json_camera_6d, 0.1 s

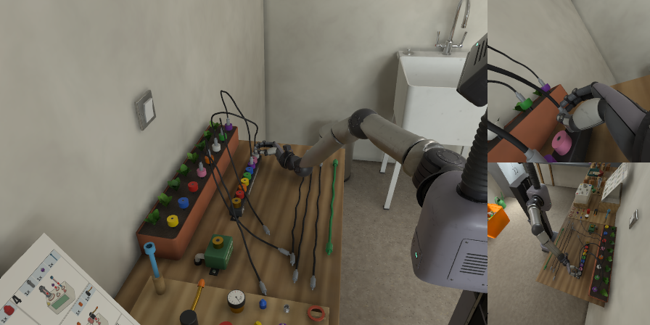R 50 -52 1406, -98 0 18, 15 -60 78, 11, tips 12 28 104, 20 51 105, 5 52 105, -8 34 51. Base. Camera 808, -5 -83 -56
{"arm": {"position": [0.050, -0.052, 1.406], "rotation": [-0.110, -0.799, -0.592, 0.148, -0.602, 0.785], "gripper": 0.011, "thumb": [0.012, 0.028, 0.104], "index": [0.020, 0.051, 0.105], "middle": [0.005, 0.052, 0.105], "ring": [-0.008, 0.034, 0.051]}, "base": [0.000, 0.000, 0.000]}

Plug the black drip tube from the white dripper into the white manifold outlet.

{"arm": {"position": [0.058, -0.052, 1.407], "rotation": [-0.112, -0.799, -0.591, 0.149, -0.601, 0.785], "gripper": 0.023, "thumb": [0.013, 0.021, 0.105], "index": [0.020, 0.057, 0.105], "middle": [0.005, 0.057, 0.105], "ring": [-0.008, 0.034, 0.054]}, "base": [0.000, 0.000, 0.000]}
